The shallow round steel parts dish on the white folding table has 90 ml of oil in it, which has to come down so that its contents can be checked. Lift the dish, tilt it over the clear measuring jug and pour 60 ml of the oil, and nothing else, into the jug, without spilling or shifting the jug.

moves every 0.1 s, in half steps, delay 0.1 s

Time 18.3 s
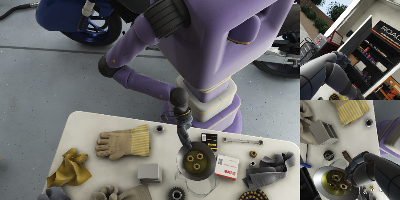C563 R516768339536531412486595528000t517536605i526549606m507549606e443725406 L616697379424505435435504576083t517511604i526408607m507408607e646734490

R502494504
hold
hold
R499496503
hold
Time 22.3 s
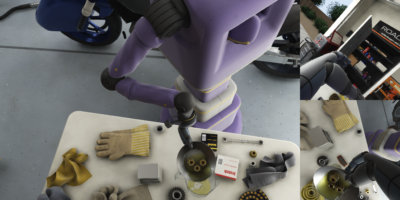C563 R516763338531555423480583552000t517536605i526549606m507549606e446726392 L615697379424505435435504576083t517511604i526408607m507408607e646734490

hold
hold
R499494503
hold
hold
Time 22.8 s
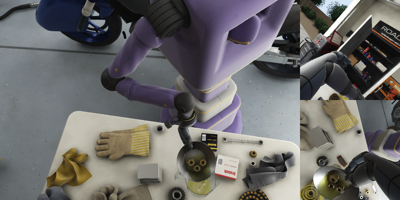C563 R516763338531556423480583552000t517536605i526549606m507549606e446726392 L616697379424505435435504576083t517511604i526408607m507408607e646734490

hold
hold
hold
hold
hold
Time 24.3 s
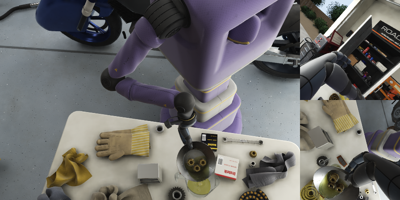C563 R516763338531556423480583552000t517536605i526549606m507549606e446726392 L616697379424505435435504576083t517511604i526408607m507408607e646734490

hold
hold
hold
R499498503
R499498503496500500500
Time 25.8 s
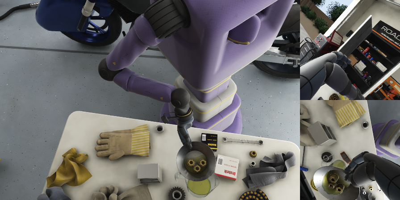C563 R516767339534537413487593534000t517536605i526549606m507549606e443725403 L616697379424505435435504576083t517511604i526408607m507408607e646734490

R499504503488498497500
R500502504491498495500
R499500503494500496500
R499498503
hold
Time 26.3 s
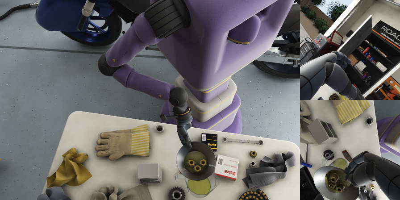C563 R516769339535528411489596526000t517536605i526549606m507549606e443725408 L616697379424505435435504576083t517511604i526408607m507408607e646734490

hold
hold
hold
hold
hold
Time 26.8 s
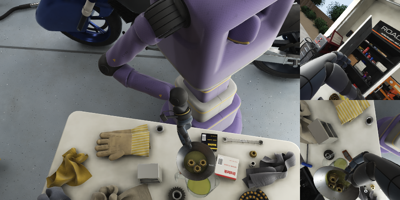C563 R516769339535528411489596526000t517536605i526549606m507549606e443725408 L616697379424505435435504576083t517511604i526408607m507408607e646734490

hold
hold
hold
hold
hold
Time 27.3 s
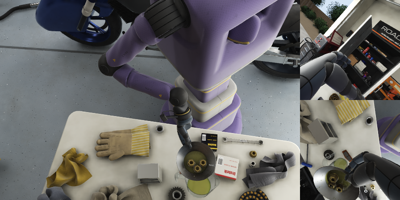C563 R516769339535528411489596526000t517536605i526549606m507549606e443725408 L616697379424505435435504576083t517511604i526408607m507408607e646734490

hold
hold
hold
hold
hold
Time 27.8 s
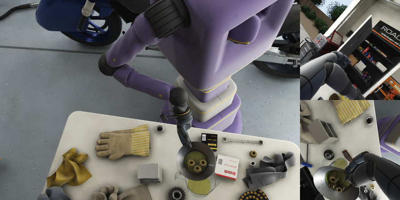C563 R516769339535528411489596526000t517536605i526549606m507549606e443725408 L616697379424505435435504576083t517511604i526408607m507408607e646734490

hold
hold
hold
hold
hold
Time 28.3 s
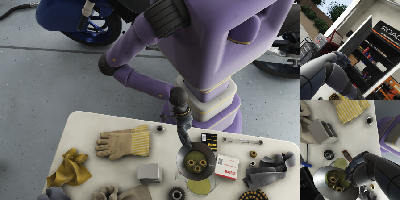C563 R516769339535528411489596526000t517536605i526549606m507549606e443725408 L616697379424505435435504576083t517511604i526408607m507408607e646734490

hold
hold
hold
hold
hold
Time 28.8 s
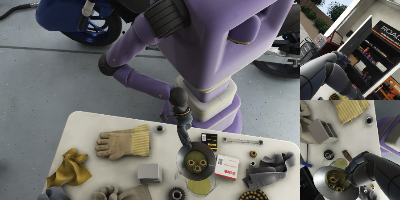C563 R516769339535528411489596526000t517536605i526549606m507549606e443725408 L616697379424505435435504576083t517511604i526408607m507408607e646734490

hold
hold
hold
hold
hold
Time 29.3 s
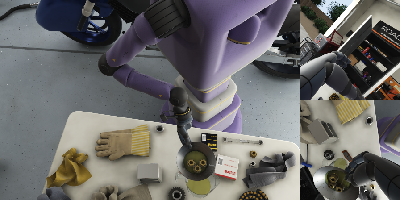C563 R516769339535528411489596526000t517536605i526549606m507549606e443725408 L616697379424505435435504576083t517511604i526408607m507408607e646734490

hold
hold
hold
hold
hold
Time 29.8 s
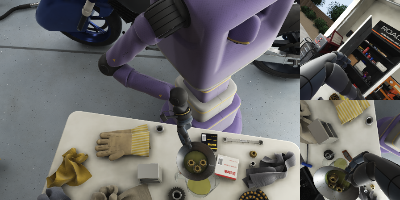C563 R516769339535528411489596526000t517536605i526549606m507549606e443725408 L616697379424505435435504576083t517511604i526408607m507408607e646734490

R498496505
R496496511497502499500
R491498522495504498500
R486500536493508499500e500498551
R478502555493510499500e502492572
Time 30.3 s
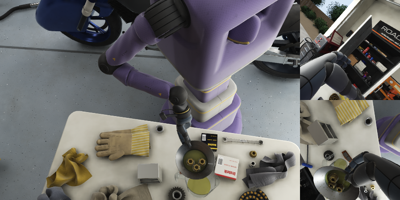C563 R515769341534527410490596525000t517536605i526549606m507549606e442725410 L616697379424505435435504576083t517511604i526408607m507408607e646734490

R474504570495514498500e502486586
R468516580496516500500e505478596
R467530583496516500500e513474600
R469546582497516499500e522476594
R470558575497516499500e529482582
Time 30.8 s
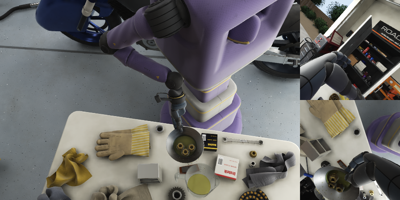C563 R507773359522524405493597523000t517536605i526549606m507549606e444720433 L616697379424505435435504576083t517511604i526408607m507408607e646734490

R474568562497512499500e533492564
R482574545498508501500e536504542
R488574526e536516523
R494570514500502500500e525524497
R496562506499502498500e512526479
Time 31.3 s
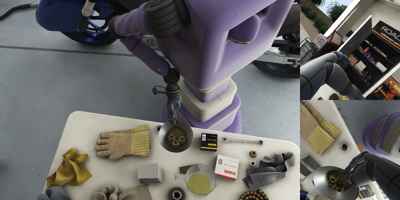C563 R502792372513523403495597522000t517536605i526549606m507549606e452720448 L616697379424505435435504576083t517511604i526408607m507408607e646734490

R498552501500502500500
R498542501505500502500
R498530501512500501500
R497516499518502500500
R499506498521502501500
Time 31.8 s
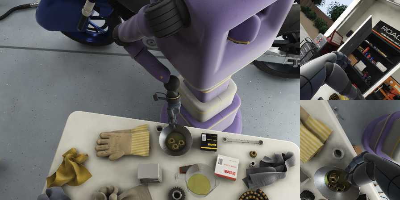C563 R501806373512528405495596527000t517536605i526549606m507549606e454725442 L616697379424505435435504576083t517511604i526408607m507408607e646734490

R502500499523502502500
R500500500524502504500
R500498500516500501500
hold
hold
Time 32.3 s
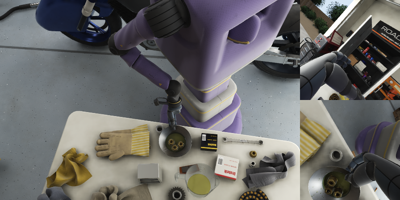C563 R501808373510546412494589546000t516536605i526549606m507549606e450726433 L616697379424505435435504576083t517511604i526408607m507408607e646734490

hold
R498500501514502502500t501511495i500492496m500496498
R498500501524504504500t500500501i500499500m500499500
R499498498523502502500t500498500i500502500m500502500
R501496502518500500500t500496500i500504500m500504500
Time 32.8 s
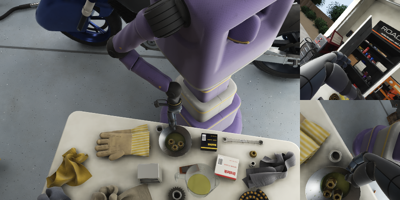C563 R501809373508554416494584554000t516536605i526549606m507549606e449727428 L616697379424505435435504576083t517511604i526408607m507408607e646734490

R500494504513500500500t500488500i500510500m500510500
R499494507510500502500t500487500i500511500m500510500
R496492511507500501500i500506500m500506500
R497490517i500501500m500501500
R496486524e496490520
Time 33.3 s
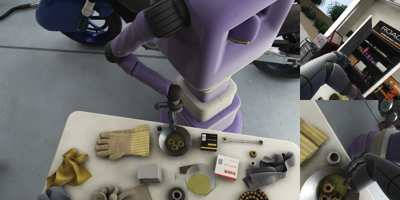C563 R501808375508564424493577564021t516524605i526560606m507560606e447727424 L616697379424505435435504576083t517511604i526408607m507408607e646734490

R497480530e495486527
R497472535e489482528
R495464540t501493500i500506500m500506500e485476529
R494452547t501481500i500518500m500516500e483468533
R493442550t501474501i500529500m500527501e480462537
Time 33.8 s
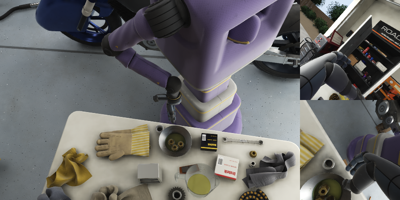C563 R500802383508565424493576564024t516521605i526560606m507560606e444722430 L616698379424505435435503576083t517511604i526408607m507408607e646734490

R495440545t500477500i500526500m500524500e481462534
R498442537t500483498i500518499m500517499e485464528
R499452525t500491498m500509499e487472520
R499464516e491480513
R497480508
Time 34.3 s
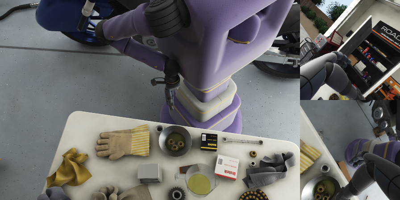C563 R499787393508565424494576564083t517491605i526590606m507590606e440713438 L616697379424505435435504576083t517511604i526408607m507408607e646734490

hold
hold
R500498500
hold
hold
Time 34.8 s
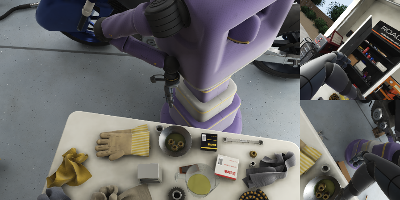C563 R499785394508564424493576564083t517489604i526592606m507592606e439711439 L616697379424505435435504576083t517511604i526408607m507408607e646734490

hold
hold
hold
hold
hold
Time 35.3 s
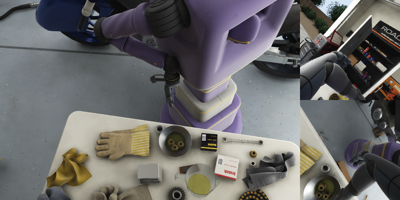C563 R499785394508564424494576564083t517489604i526592606m507592606e439711439 L616697379424505435435504576083t517511604i526408607m507408607e646734490

hold
hold
hold
hold
hold
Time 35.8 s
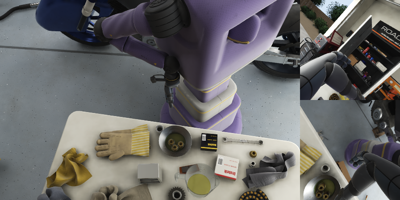C563 R499785394508564424494576564083t517489604i526592606m507592606e439711439 L616697379424505435435504576083t517511604i526408607m507408607e646734490

hold
hold
hold
hold
hold
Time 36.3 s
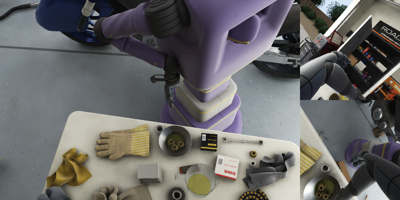C563 R499785394508564424494576564083t517489604i526592606m507592606e439711439 L616697379424505435435504576083t517511604i526408607m507408607e646734490

done
